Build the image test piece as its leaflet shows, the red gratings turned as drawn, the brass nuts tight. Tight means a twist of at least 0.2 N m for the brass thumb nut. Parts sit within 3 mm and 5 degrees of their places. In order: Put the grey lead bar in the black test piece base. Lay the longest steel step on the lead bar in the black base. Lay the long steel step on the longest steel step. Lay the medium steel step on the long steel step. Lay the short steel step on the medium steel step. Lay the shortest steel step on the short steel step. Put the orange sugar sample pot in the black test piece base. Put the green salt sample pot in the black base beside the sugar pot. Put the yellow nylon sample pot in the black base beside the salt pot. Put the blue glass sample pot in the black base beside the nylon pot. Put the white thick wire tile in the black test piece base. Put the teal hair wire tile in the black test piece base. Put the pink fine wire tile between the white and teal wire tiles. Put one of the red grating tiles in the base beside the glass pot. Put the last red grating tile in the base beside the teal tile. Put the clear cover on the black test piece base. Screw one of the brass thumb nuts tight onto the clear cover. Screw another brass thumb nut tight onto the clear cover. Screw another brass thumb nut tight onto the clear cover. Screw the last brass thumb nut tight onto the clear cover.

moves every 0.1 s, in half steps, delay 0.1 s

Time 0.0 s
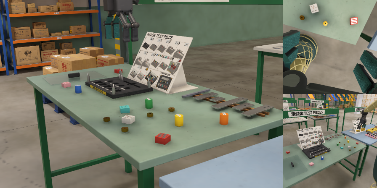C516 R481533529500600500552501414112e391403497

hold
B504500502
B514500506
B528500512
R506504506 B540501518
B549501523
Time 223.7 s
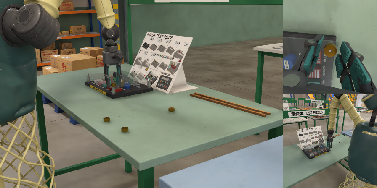C516 R462595646499600500406500467036e431423637

R556464449500464500507
R581484431498444502500
R590502423498430500500
R588510423500418498500
R584508425500412498500
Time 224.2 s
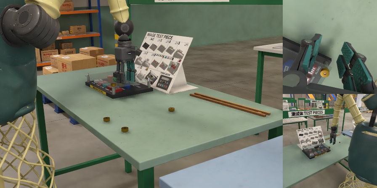C516 R478589632499600500426500433043e445416622

R584508425498410498500
R586508425498408498500
R585510427498408498500
R586510425498408498500
R588510425498414498500
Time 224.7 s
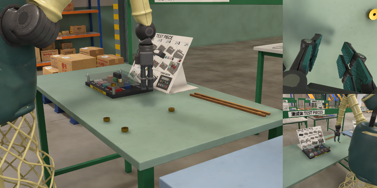C516 R501592612499600501503501400043e472418598

R588512423498418498500
R583522427498430498500
R573534436498444498500
R547540460500468498500
R519538484500488498500
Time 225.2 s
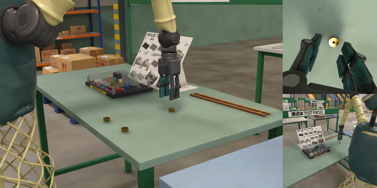C516 R524598592499600500568501426043e491426574

R502522500
hold
hold
hold
R498508500
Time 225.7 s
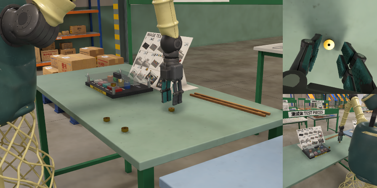C516 R526603590500600500571500430043e496430574

R496516502
R496526502
R496534500
R498532500
R500520500
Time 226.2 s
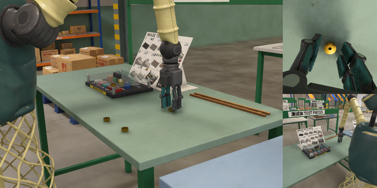C516 R526609590500600500571500430043e499434577

R498508502
hold
hold
R500500500500500500460
R500500500500500500460
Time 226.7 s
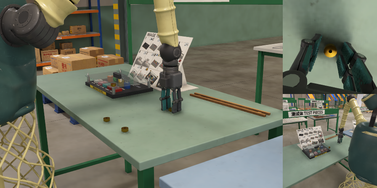C516 R526611591500600500571500430043e501436578

R498498500500500500463
R498498500
hold
hold
R500498500
R498486500
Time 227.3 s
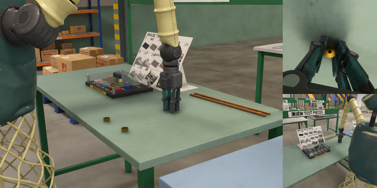C516 R526611591500600500571500430022e501437578

R498470500
R498450500
R500438500e461456469
R500458500e474470478
R498486500e491492493
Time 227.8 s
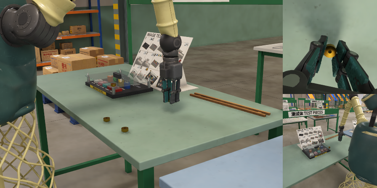C516 R526600591500600501571500430021e495429573

Re500500502
hold
R498496502
R493486513500492500500
R484478531500482500500
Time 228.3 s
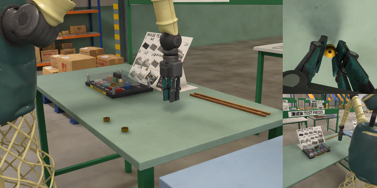C516 R526600591500600500571500430021e494428573

R471476566498468500500
R457480596498452500500
R451484612500438500500
R449488616502432502500
R449490616502426502500
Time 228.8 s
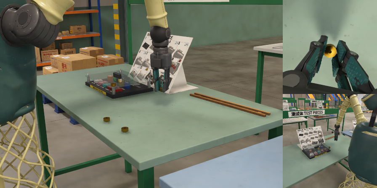C516 R516594614500600499594499467021e487424583

R449492616502420502500
R449492618502418502500e504514526
R451490616502416500500e512518521
R451490614502412500500e518524521
R451490616502410502500e526530520
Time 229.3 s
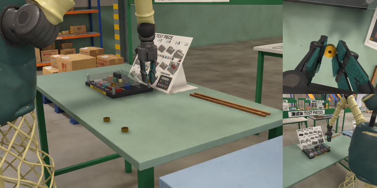C516 R502592646501600499590500543021e485426594

R449492614500412502500e532538520
R451492616502410502500e532544526
R451492616502410502500e533548532
R451490614502412502500e531552536
R449490616502412502500e526554544
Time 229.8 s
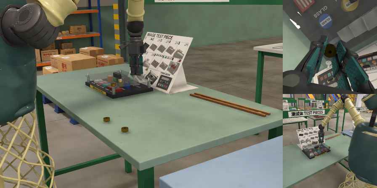C516 R488590677500600499527501596021e492437602

R449492616502414502500e520556551
R451492616502418500500e513556557
R451492616502422500500
R449492616502426502500
R447492619502430502500
